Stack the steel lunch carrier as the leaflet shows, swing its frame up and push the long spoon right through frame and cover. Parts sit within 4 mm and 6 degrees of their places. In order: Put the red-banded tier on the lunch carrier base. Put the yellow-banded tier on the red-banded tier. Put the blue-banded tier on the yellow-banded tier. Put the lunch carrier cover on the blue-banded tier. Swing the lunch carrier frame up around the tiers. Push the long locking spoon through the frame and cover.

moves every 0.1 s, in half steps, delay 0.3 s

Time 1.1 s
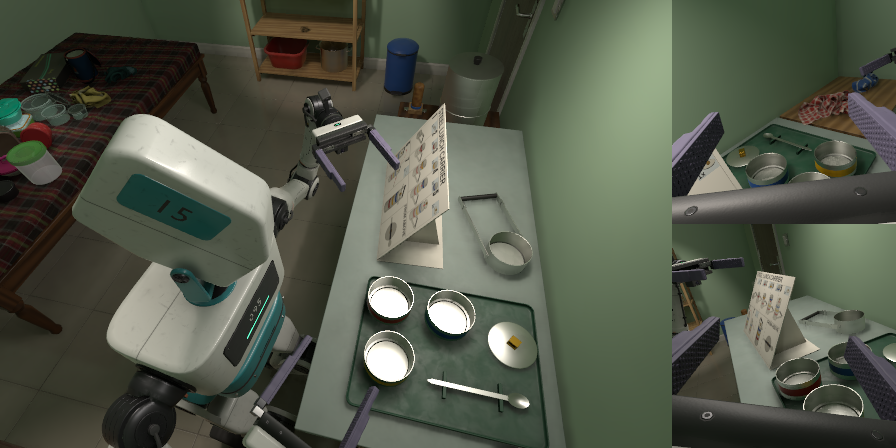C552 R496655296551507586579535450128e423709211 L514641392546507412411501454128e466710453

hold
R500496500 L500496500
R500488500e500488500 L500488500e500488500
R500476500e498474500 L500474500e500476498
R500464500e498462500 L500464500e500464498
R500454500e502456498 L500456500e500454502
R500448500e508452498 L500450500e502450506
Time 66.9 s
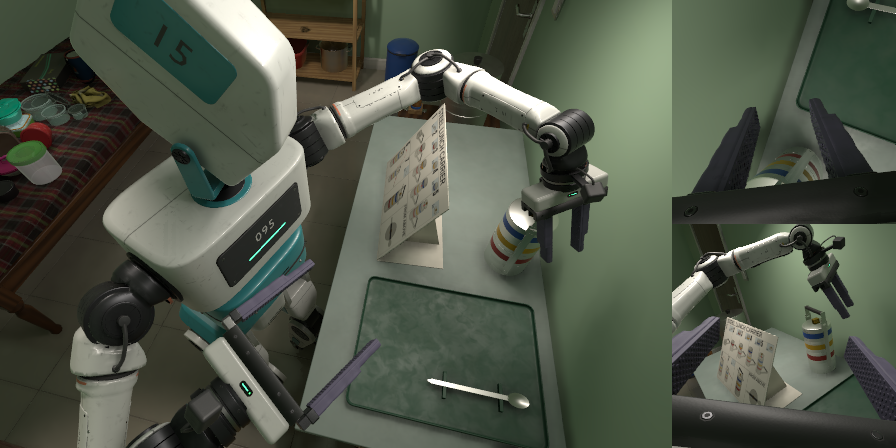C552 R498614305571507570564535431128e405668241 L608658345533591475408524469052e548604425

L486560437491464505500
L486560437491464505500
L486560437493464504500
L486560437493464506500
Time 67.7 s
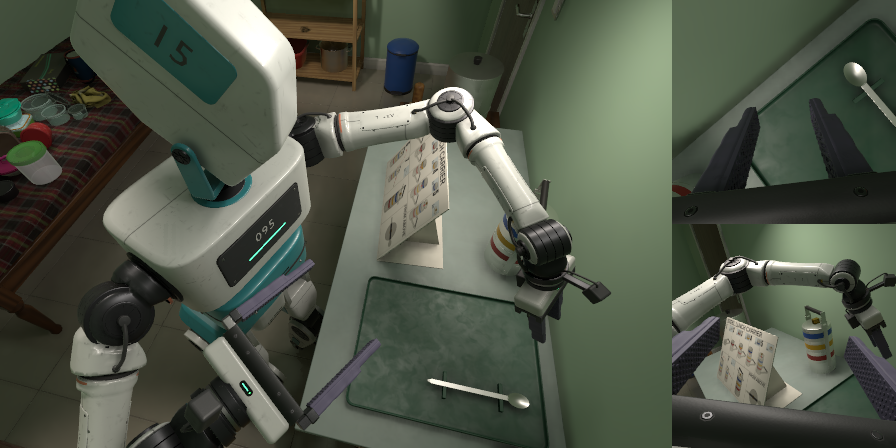C552 R498614305571507570564535431128e405668241 L602686316536592485440511421052e552611395

L485558440493466504500
L487556441493468504500
L490546451492474502500
L493532467494480502500
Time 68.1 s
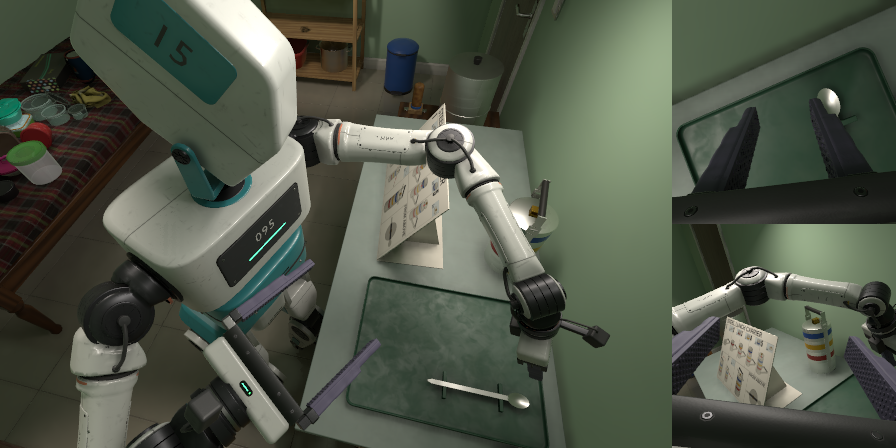C552 R498614305571507570564535431128e405668241 L598700302535593490463504407052e548620377

L497516482498488501500
L498506492
hold
hold
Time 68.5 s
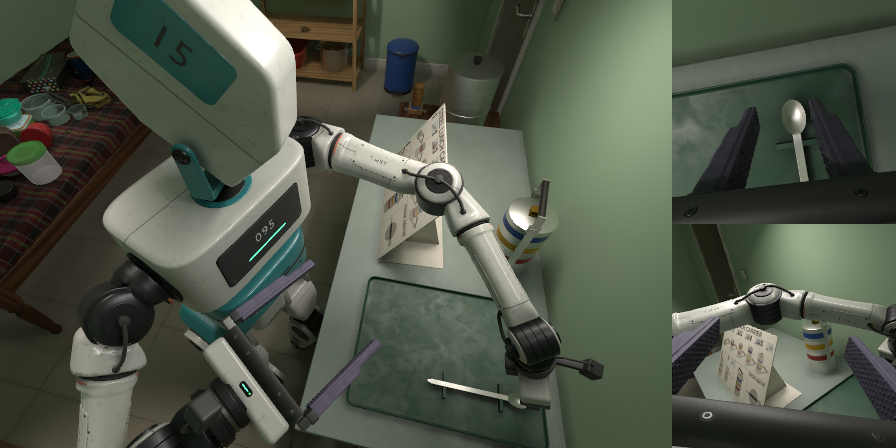C552 R498614305571507570564535431128e405668241 L597707294535593493478501403052e542627365

hold
hold
L499520498
L499542498
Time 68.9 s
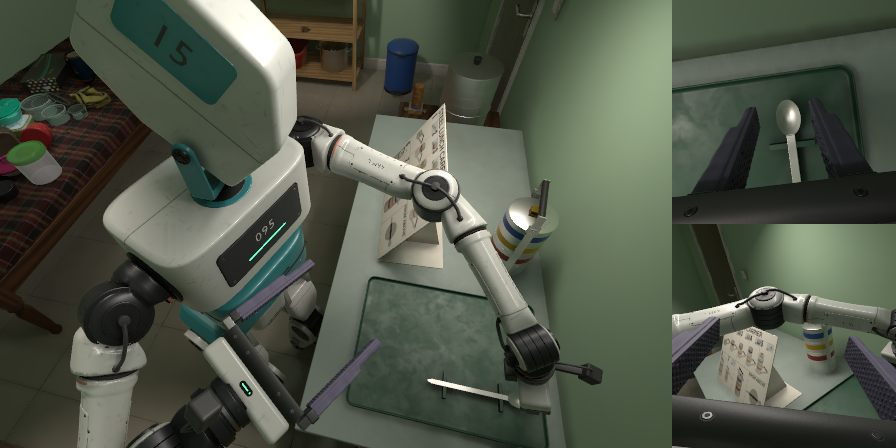C552 R498614305571507570564535431128e405668241 L597707294535593493478501402052e542627365

L498556499
L499556498
L500550500
L500540500
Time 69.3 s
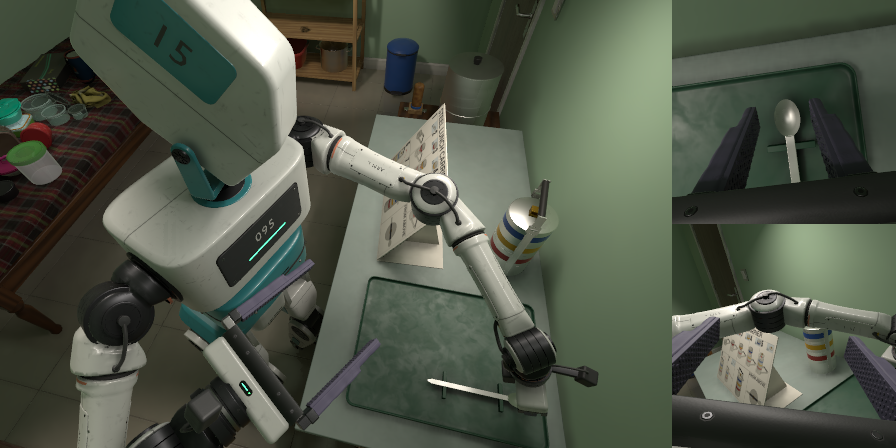C552 R498614305571507570564535431128e405668241 L597713294535593493478501402052e541632363

L498522501
hold
L500502500500502500500
hold
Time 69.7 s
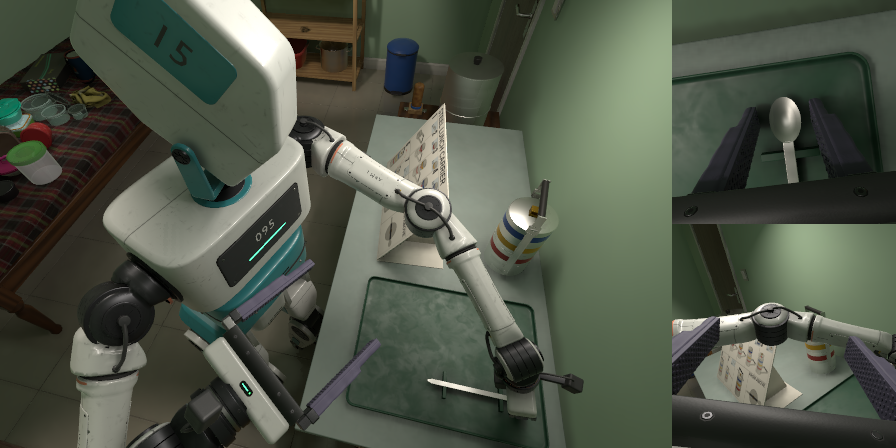C552 R498614305571507570564535431128e405668241 L596723293535593493478501402052e539638362

hold
L500502500500500500460
L500502500500500500460
L500502500500500500460
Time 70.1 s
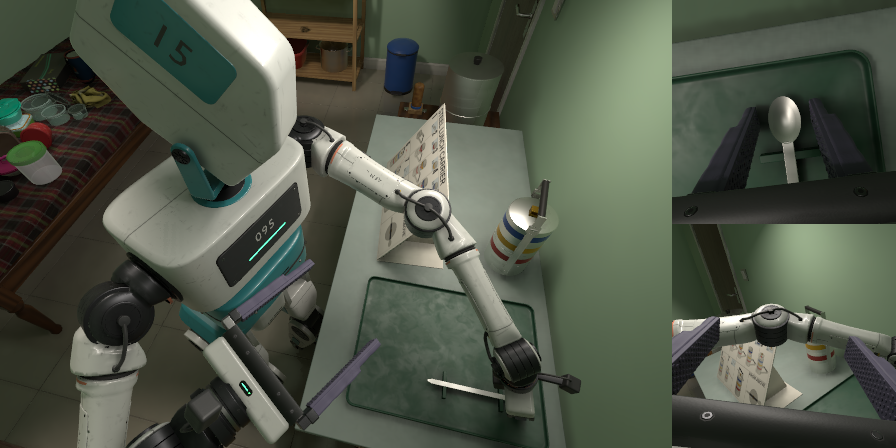C552 R498614305571507570564535431128e405668241 L596723293535593492478500403052e539637362

L500502500500500500460
L501502502500500500469
hold
L501500502
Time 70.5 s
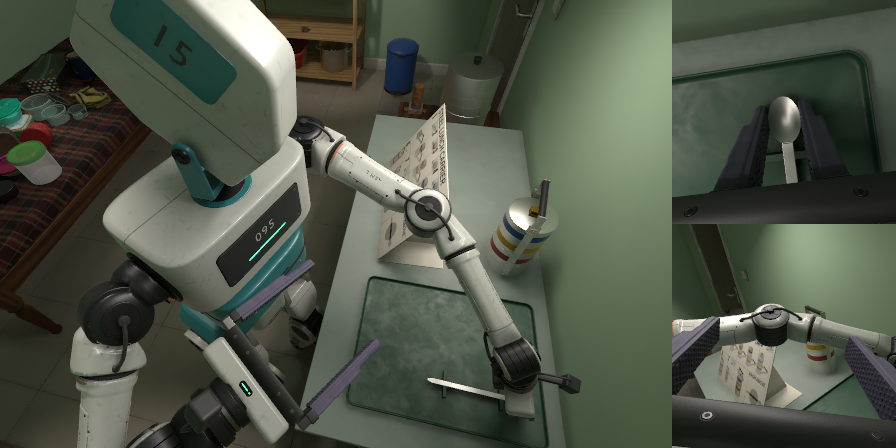C552 R498614305571507570564535431128e405668241 L596723293535593492478500403030e540637362

L501482502
L501458502500502500500
L497442505500512500500
Re500498500 L494440510501524502500e527446538
L494450514501530502500
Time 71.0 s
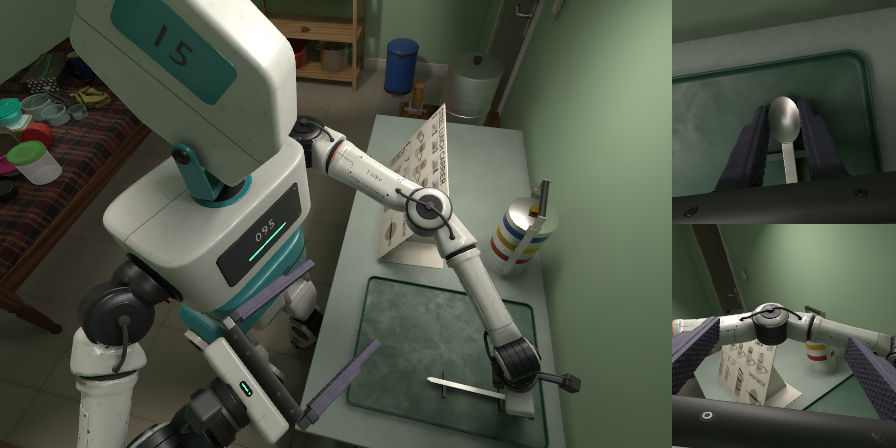C552 R498614305571507570564535432128e405668241 L596721294535593492477500403030e541634364

L494462514501534502500
L492470515501536502500
L492472515500536500500
L492470515500536500500
